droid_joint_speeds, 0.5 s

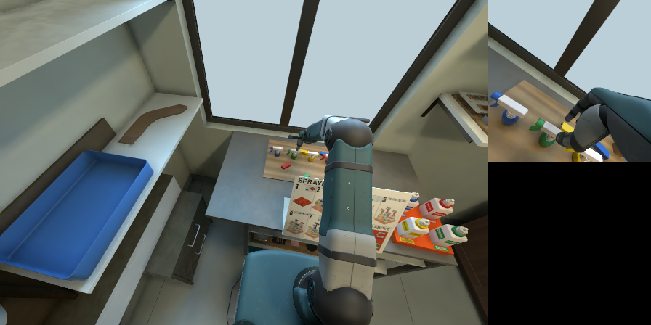R joints 0 57 79 6 9, 754 20 109, 1 10 -100, 99 -13 0, 14, tips 15 27 124, 15 67 126, 6 43 74. Torso joints 671. Base. Camera 14 187 855, 60 11 -79, 19 -98 0

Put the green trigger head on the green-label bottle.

[0.00, 0.07, -0.03, -0.04, 0.00, 0.86, 0.000, 0.000, 0.000, 0.000, 0.000, 0.000, 0.000, 0.000, 0.000, 0.000, 0.000, 0.000, 0.000]
